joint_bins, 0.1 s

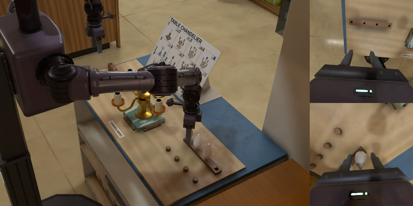R joints 92 28 -124 70 -58 12 -5, 565 -224 863, 0 0 -100, 64 77 0, 58. L joints 130 69 -137 112 -76 9 -51, 420 363 1010, 0 0 -100, 1 -100 0, 52. Torso joints 791. Base. Camera -199 -1228 2022, 40 67 -62, 86 -50 1

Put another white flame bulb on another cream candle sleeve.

128 128 128 127 128 128 128 134 128 128 128 128 128 128 128 120 128 128 128 128
